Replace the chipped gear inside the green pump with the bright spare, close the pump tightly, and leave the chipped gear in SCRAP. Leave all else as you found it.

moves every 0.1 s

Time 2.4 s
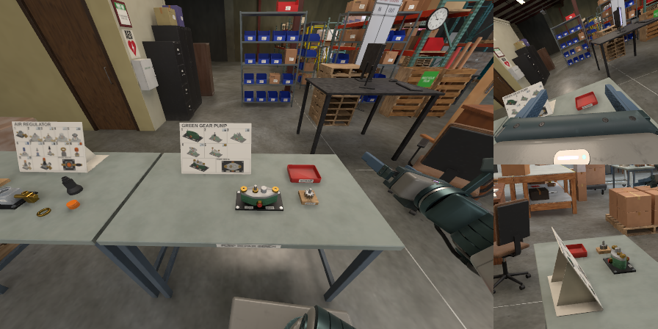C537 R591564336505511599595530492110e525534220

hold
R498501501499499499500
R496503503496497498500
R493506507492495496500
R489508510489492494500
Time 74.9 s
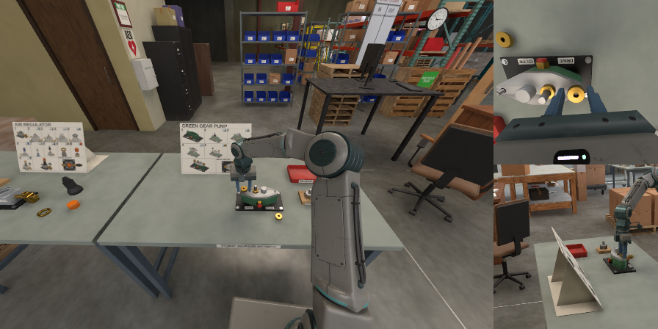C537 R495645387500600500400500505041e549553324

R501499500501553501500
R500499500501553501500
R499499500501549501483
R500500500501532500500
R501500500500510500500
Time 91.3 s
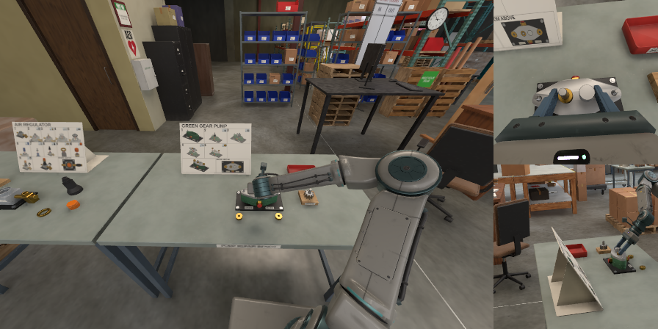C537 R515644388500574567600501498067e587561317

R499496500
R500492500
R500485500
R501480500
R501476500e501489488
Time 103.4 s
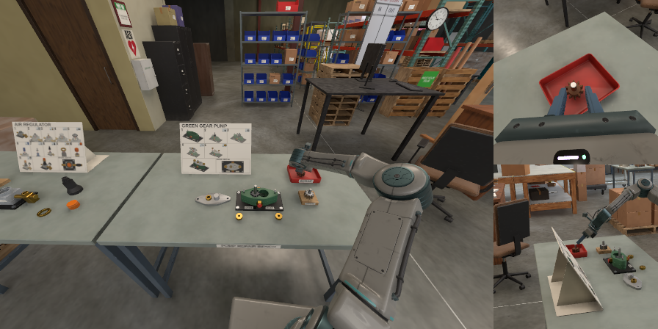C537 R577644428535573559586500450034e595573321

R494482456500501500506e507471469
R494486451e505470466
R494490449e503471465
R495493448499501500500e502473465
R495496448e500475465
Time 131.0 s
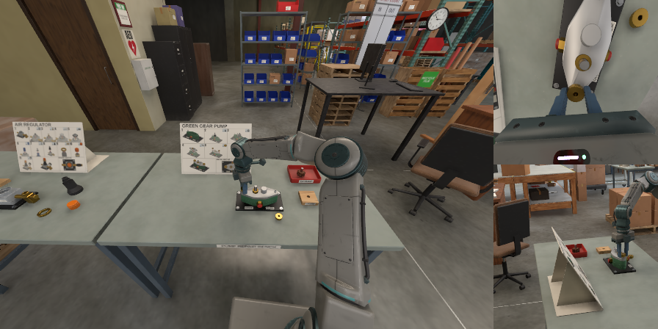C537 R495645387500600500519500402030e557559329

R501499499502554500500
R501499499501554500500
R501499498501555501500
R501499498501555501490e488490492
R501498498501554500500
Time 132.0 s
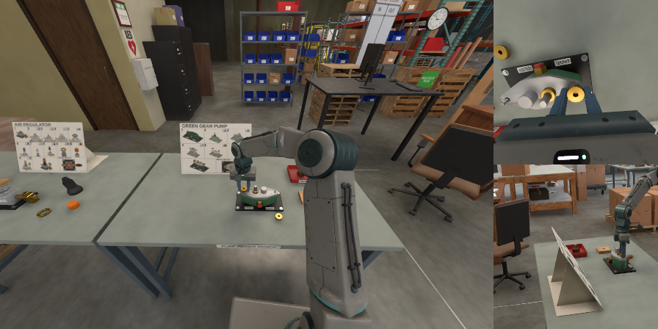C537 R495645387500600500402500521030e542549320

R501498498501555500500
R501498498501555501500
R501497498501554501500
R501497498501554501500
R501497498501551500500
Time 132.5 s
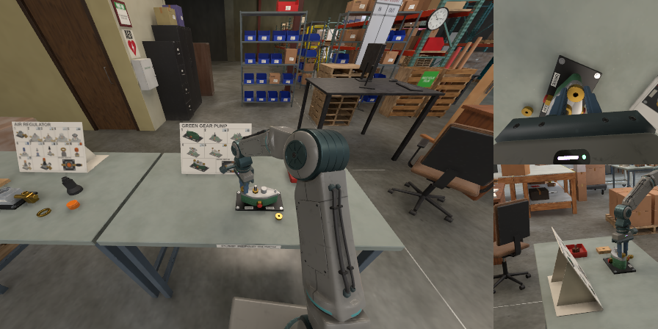C537 R495645387500600500455500589030e534547317

R501497498501533500500
hold
hold
R501497498500500500500
hold
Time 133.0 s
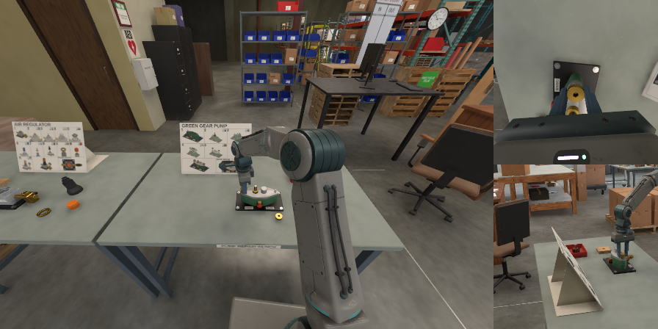C537 R495645387500600500483500599030e532546316

R500499499
hold
hold
hold
R500499500500500500500
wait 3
R500499499500500500511
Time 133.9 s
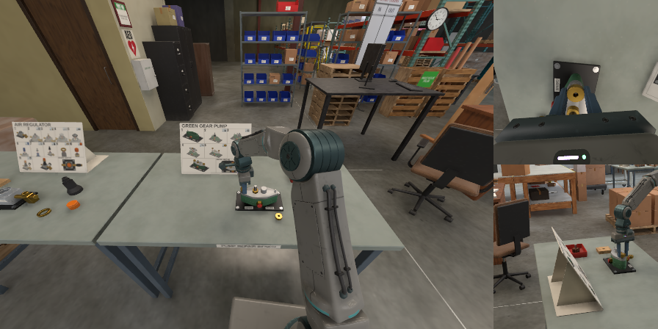C537 R495645387500600500483500599030e532546317

R501499499500499500500
R501498498500494500500
R501499499500475500500
R501500500499455500500
R501500500499445500500
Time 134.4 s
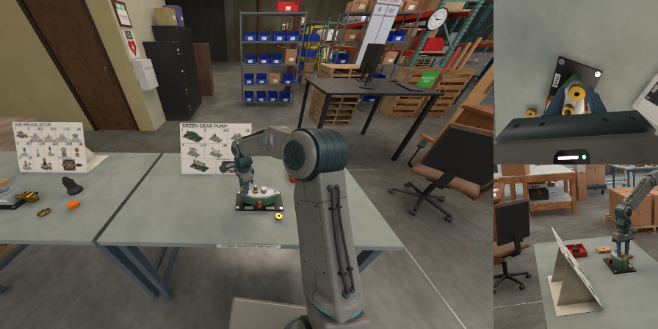C537 R495644387500600500451500587041e534546317

R500500500499443499500
R500500500499443499500e516505507
R500500500499443499500
R501501501499443500500
R499500500499443499500
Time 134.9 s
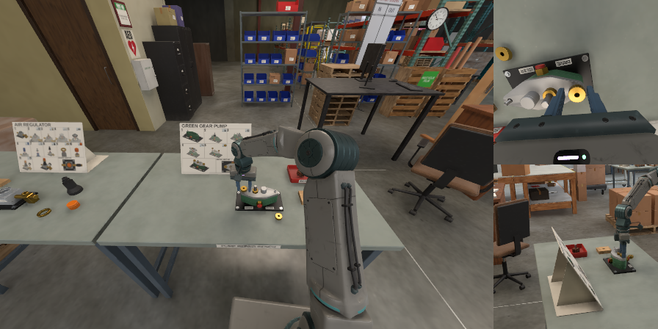C537 R495645387500600500400500503041e542549320

R499500500498443499500e516509509
R500501500498443499500
R501501501499443499500
R500500500499443499500e516510509
R500500500499443499500
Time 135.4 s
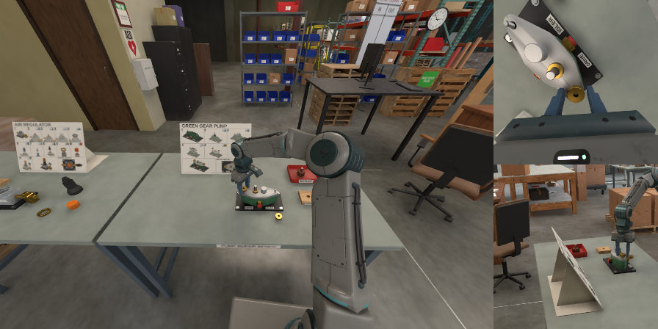C537 R495644387500600500447500415041e550553325

R501501501498443500500
R500501500498443499500
R499500500499443499500e515514509
R500500500499443499500
R500501500499443500500
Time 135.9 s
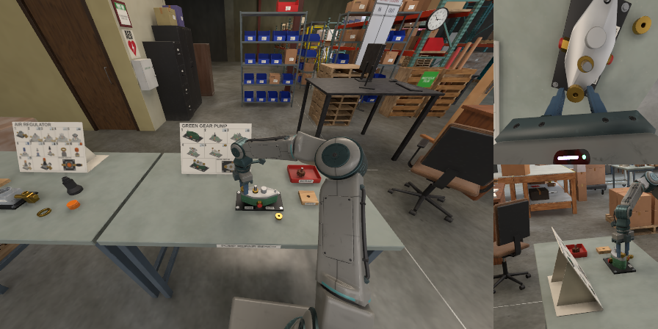C537 R496644387500600500546500411041e558560329

R499501500499443500500
R500500500499443499500e513517510
R500500500499443499500
R500501501499447499483
R500500500499465499500
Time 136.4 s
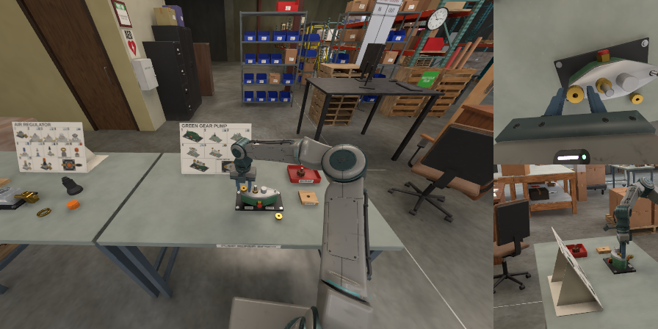C537 R495645387500600500600500492032e564568334

R500500500500489500500
R501500500500520500500e498496498
R501500500501544500500
R501500499501556501500
R501500499501558501490e488485492
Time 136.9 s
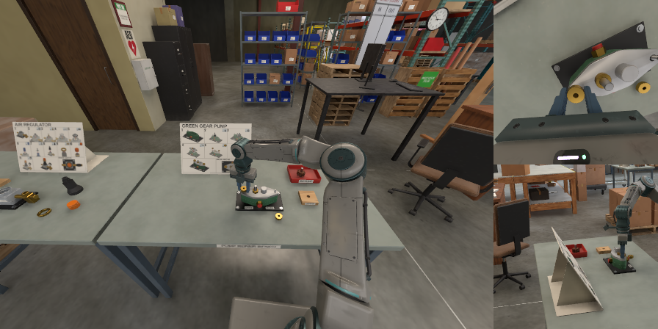C537 R495645387500600500593500464031e562565332

R501499499501558501500
R501499499501558500500
R501499500502558500500
R501499500502558501500e487486491
R501499500502558501500
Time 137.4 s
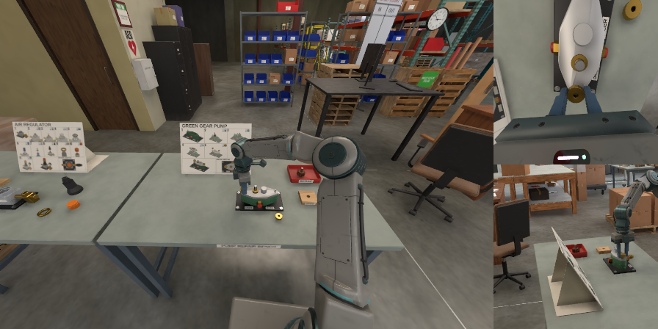C537 R496645387500600499506499400031e555557328

R501499500502558500500
R501499500502558500500
R501499500502558500500e485488490
R501498500502558500500
R502498500502558500500
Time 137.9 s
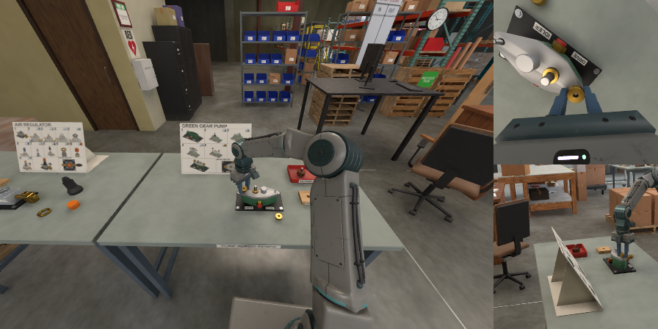C537 R495645387499600499423499437031e547552323

R502498500502558500500
R502498500502558499500e485493492
R502498500501558500500
R502498499501557500500
R502498499501557500500
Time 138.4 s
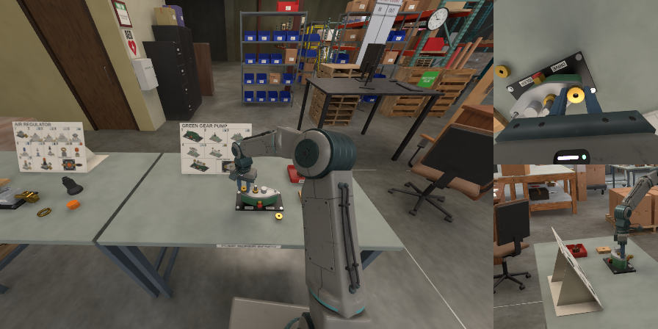C537 R495645387499600499406500535031e539548319

R502497499502558500500
R502497499502558500500
R502497499501554500500
R502497499501535500500
hold
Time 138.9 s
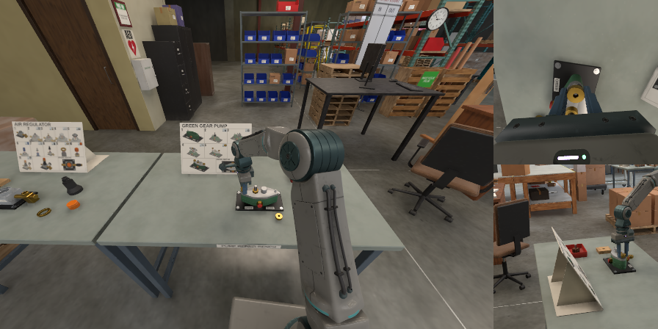C537 R495646387500600499481501598031e532546316

hold
hold
R501499499500500500500
hold
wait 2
R500500500500500500500
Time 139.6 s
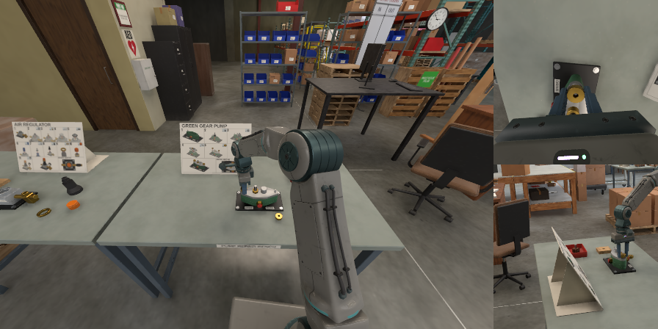C537 R495646387500600500484500599031e531546316

hold
hold
hold
R502498499500498500510
R503497499500493500500
R503497499500475500500
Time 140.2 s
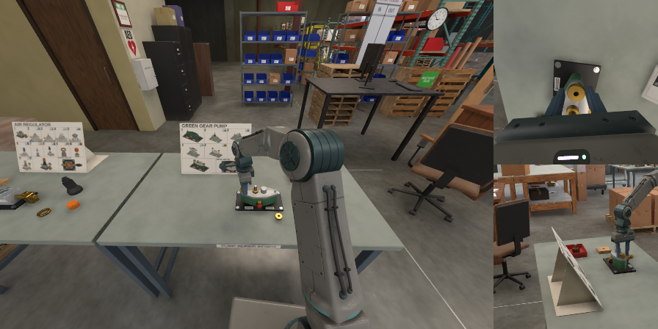C537 R496645387500600500476500597041e532546316

R500500500500455500500
R499501500499445499500
R500500500499443499500
R500500500499443499500e517505507
R500500500499443499500
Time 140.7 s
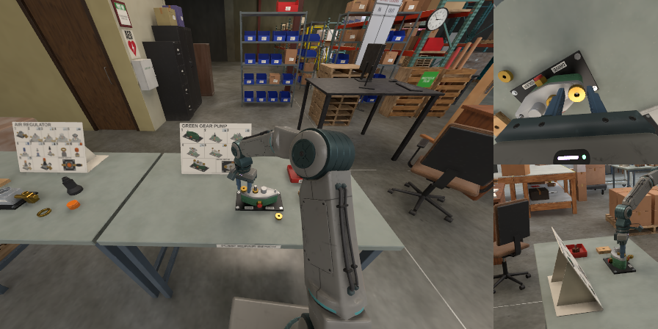C537 R495645387500600500406500533041e538548319

R500501500499443499500
R500500500498443500500
R500500500498443499500
R501500501499443499500e517509509
R500500500499443499500
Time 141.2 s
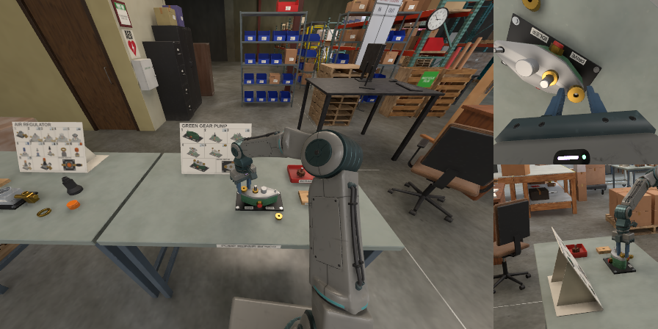C537 R496645387500600500423500436041e546551323

R500501500499443500500
R500501500499443500500
R500501500499443499500
R500500500499443499500e516513510
R499500500498443499500
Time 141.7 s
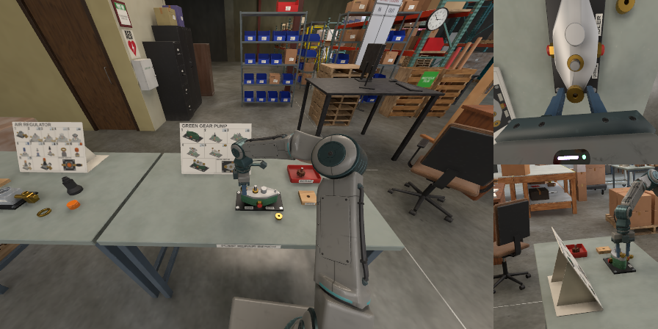C537 R496645387500600500516500401041e554556327

R500500501499443499500
R500500500499443499500
R500500500499443499500e515516509
R500501500499443499500
R500501500499443499500
